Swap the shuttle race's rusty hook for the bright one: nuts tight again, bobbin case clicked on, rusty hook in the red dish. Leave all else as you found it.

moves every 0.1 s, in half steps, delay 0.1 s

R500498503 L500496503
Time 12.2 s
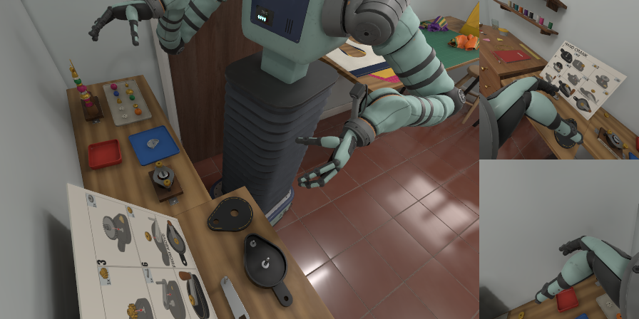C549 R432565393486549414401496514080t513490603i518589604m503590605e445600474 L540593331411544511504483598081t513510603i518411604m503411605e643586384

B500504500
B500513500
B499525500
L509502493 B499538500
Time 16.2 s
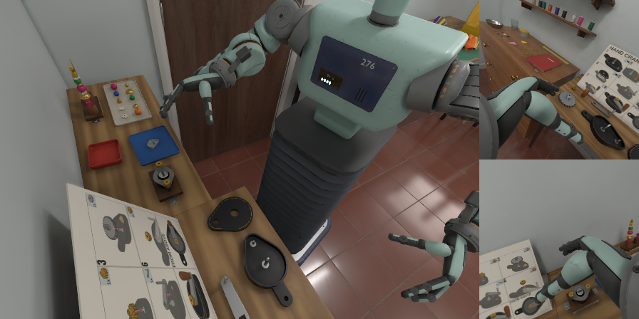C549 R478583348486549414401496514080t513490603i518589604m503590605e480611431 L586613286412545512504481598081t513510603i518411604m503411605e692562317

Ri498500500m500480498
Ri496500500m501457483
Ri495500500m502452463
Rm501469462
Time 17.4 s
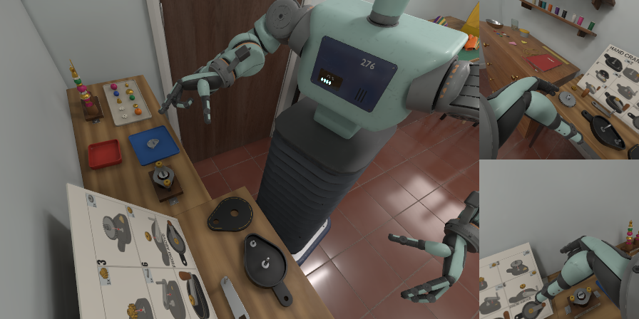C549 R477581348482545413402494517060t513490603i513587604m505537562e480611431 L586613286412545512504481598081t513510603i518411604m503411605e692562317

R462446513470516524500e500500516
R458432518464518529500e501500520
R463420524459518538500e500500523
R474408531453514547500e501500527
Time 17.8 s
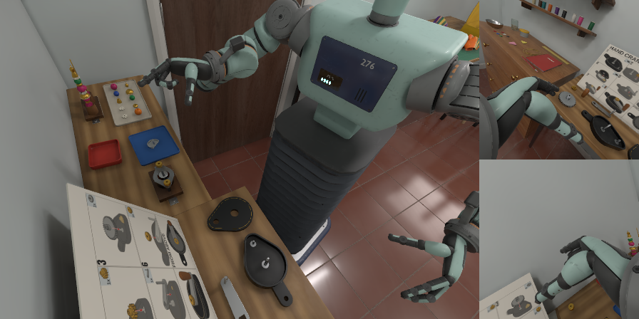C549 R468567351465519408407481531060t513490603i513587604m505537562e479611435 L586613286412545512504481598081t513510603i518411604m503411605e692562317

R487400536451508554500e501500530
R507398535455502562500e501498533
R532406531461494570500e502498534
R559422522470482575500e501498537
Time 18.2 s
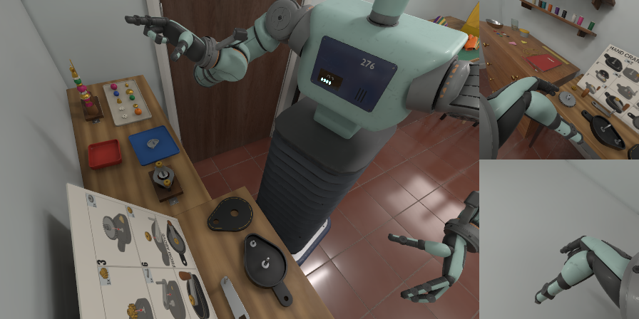C549 R468542359467467412425453546060t513490603i513587604m505537562e479610443 L586613286412545512504481598081t513510603i518411604m503411605e692562317

R580448508485474578500e501496540
R592478491501468578500e501494540
R595514475521464575500e501492540
R585552463541464567500e501490540
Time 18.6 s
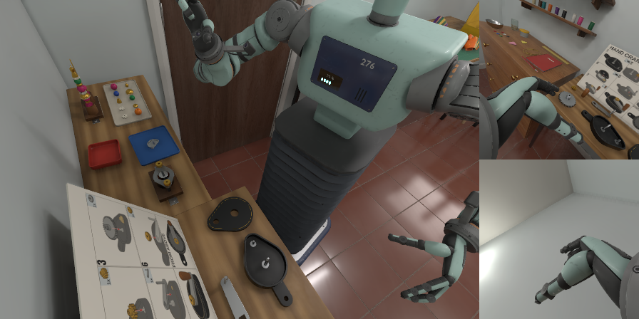C549 R486536357504457410449421535060t513490603i513587604m505537562e479609449 L586613286412545512504481598081t513510603i518411604m503411605e692562317

R569584455556468558500e503488539
R545610457570478546500e503488536
R516626462577492536500e501488533
R488634472580502526500e500486528
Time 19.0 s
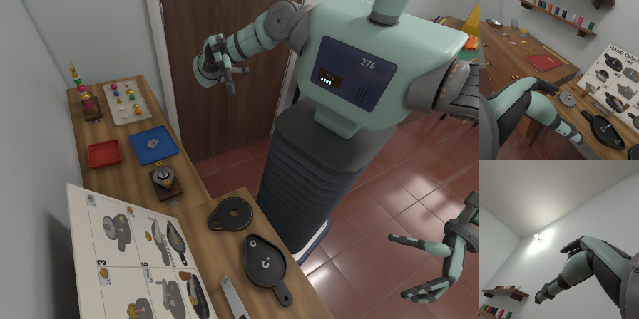C549 R499562346531515406485403479060t513489603i513587604m505537562e481608458 L586613286412545512504481598081t513510603i518411604m503411605e692562317

R462632487579516519500e498486527
R438624503577528513500e502490524 L501498502
R423610518569536509500e502492519
R415594532559542507500e504492517
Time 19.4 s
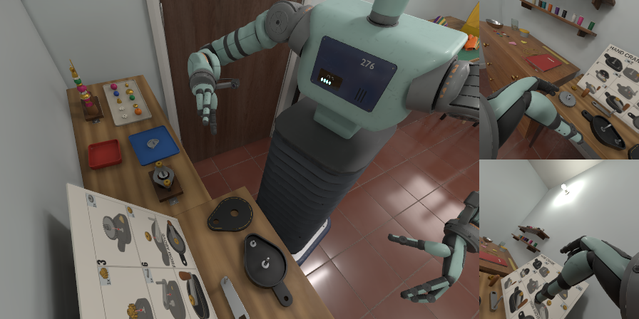C549 R486592346511566426485427433060t513489603i513587604m505537562e481605463 L586613286412545512504481598081t513510603i518411604m503411605e692562317

R414578540552546504500e501494514
R417558546542548505500e502494512
R425544550533546507500
R435530547526542507500
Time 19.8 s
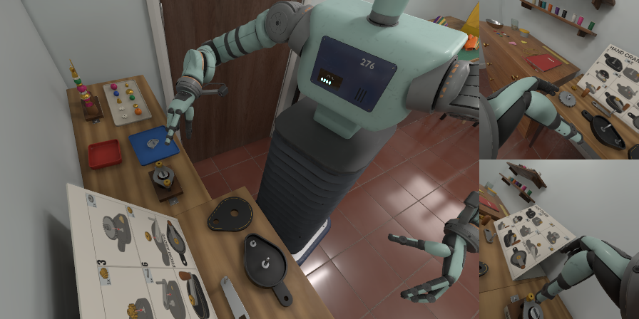C549 R469606355490585448464449422060t513489603i513587604m505537562e482604466 L586613286412545512504481598081t513510603i518411604m503411605e692562317

R447520542519534505500
R461512534514526504500
R475506523510518503500
R489500512504510502500
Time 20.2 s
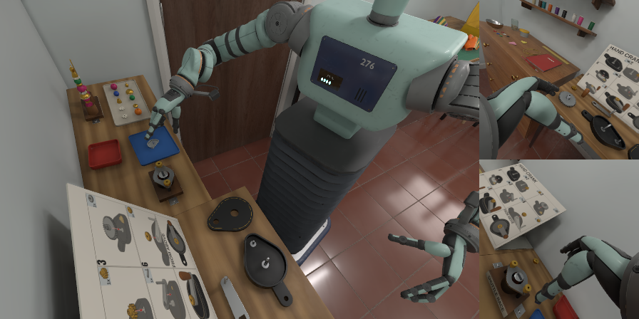C549 R457611364476591465446458427060t513489603i513587604m505537562e483604467 L586613286412545512504481598081t513510603i518411604m503411605e692562317

R498498504501504502500
hold
hold
hold
hold
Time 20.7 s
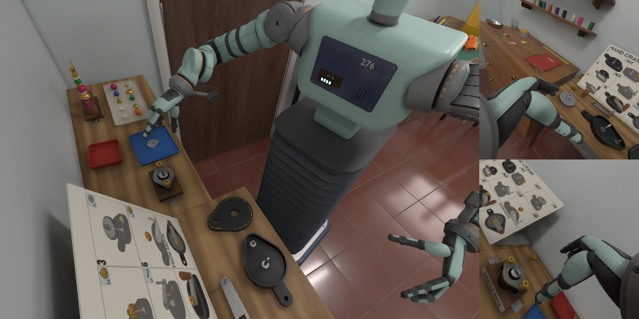C549 R456611365475591466445458428060t513489603i513587604m505537562e483605467 L586613286412545512504481598081t513510603i518411604m503411605e692562317

R502494503
hold
hold
R498504497506496498500t500501501i500498501
R491514492511492494500t500507501i500493500
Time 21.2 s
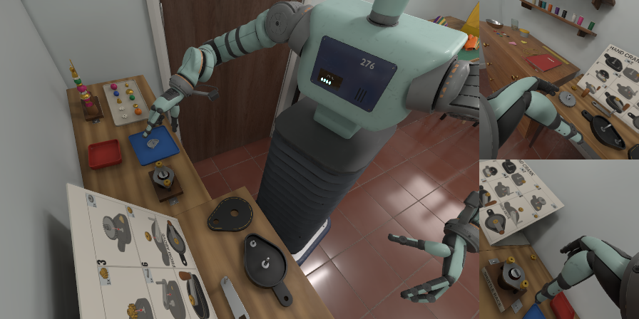C549 R456611365475591466445458428060t513489603i513587604m505537562e483605467 L586613286412545512504481598081t513510603i518411604m503411605e692562317

R483524485515490490500t500510499i500488493
R479532481518488488500t500512494i500488489
R477536477520488487500i500489487
R477538477520488487500i501491492
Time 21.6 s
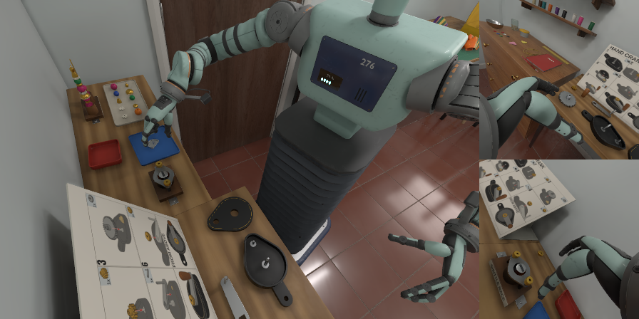C549 R453617362483595475449470420045t512497603i513574600m505537562e478601463 L586613286412545512504481598081t513510603i518411604m503411605e692562317

R481532479517490489500t497499492i500497496
R486522486514492492500i500497499
R492510493511492494500t499500488i500497500
R498504497508494497500t500506492
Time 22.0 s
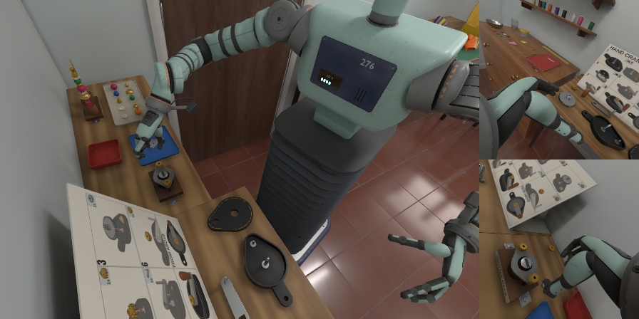C549 R449625357494599489454487412033t513506597i513567592m505537562e473597454 L586613286412545512504481598081t513510603i518411604m503411605e692562317

Rt500502499i501497499
Rt500510499i501490497m500500498
Rt500502498i500500499m500499500
Rt500502497i500502501
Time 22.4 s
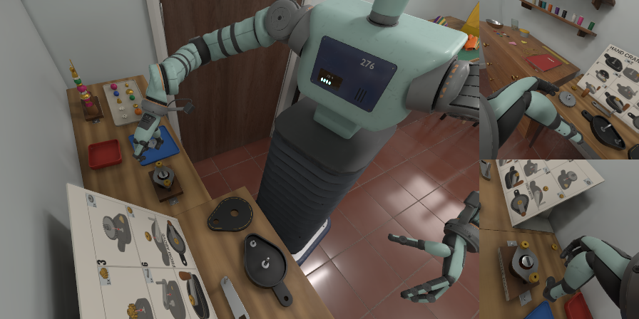C549 R449625357495599491455490411023t513513593i514559590m505537561e473597454 L586613286412545512504481598081t513510603i518411604m503411605e692562317

R503498500500502500500i499504502m500500501
R511500494503516498500t500502499i500499500
R522504485505530496500t500505499i501494499m500500498
R529518479505544493500t500501500i500500499m501500500
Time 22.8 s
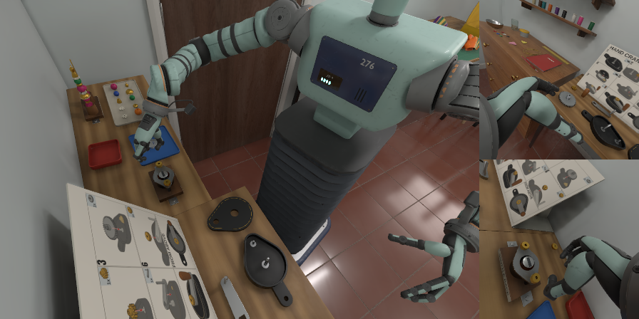C549 R450626356496600493448492415022t513514591i514562591m505537562e473599450 L586613286412545512504481598081t513510603i518411604m503411605e692562317

R535536477505552493500t501501500i500502500m500500501
R526546484506550495500
R512550493506544495500
R504540499505532496500
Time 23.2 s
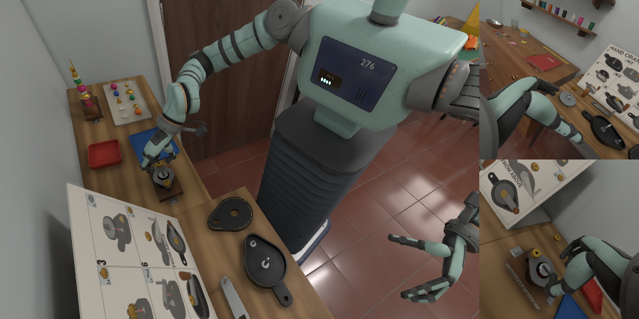C549 R456635352499600498421498439021t514516590i514562591m505537563e477607440 L586613286412545512504481598081t513510603i518411604m503411605e692562317

R501524502502520499500
R500514503500510500500
R500508503t500503500i500498501
Rt501508500i501492501
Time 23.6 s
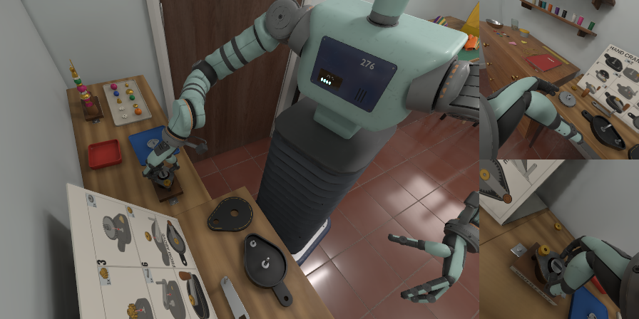C549 R456640352500600500413500450021t514516590i514563591m505537563e478609438 L586613286412545512504481598081t513510603i518411604m503411605e692562317

R501498502500500500500t500512500i501489501
Rt500505499i501495499m500500499
Rt501511495i502490494m500500497
Rt502518491i503483489
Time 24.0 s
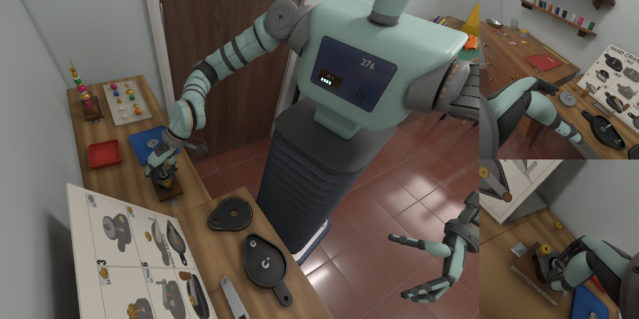C549 R456641352500600500413500450011t514523591i515556592m505537562e478609437 L586613286412545512504481598081t513510603i518411604m503411605e692562317

Rt502520490i503482489m500500497
Rt502522489i502480488m500500497
Rt502522488i498480488
Rm500500497
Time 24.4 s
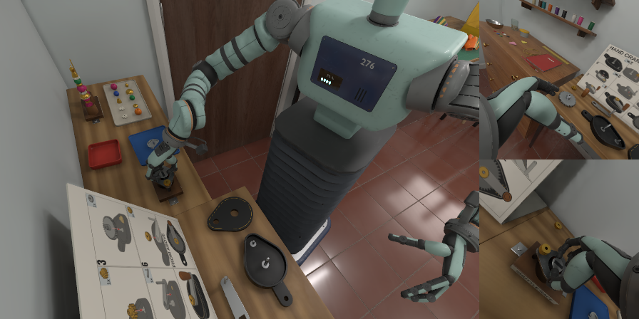C549 R457641351500600500413500450009t513524591i518556591m505537558e478609437 L586613286412545512504481598081t513510603i518411604m503411605e692562317

Ri502479487
hold
R496496508t506522487m500500498
R497494505
